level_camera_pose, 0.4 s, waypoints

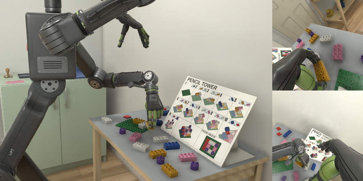R -13 123 1262, 0 100 0, 97 0 24, 96, tips 15 -12 123, 21 106 124, 4 106 125, -13 107 122, -28 104 102. L 82 489 1245, 1 100 0, -15 0 99, 57, tips 15 -11 124, 24 -83 125, 7 -84 125, -9 -40 60, -21 -40 54. Base. Camera 549, 1 26 97, 100 -3 0
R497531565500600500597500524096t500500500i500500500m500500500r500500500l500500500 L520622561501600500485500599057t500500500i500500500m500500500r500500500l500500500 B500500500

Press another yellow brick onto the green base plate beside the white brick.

R497531566500600500597500524096 L508619571500600499438500579043t503462491i498520497m499518496r500499497l500499498
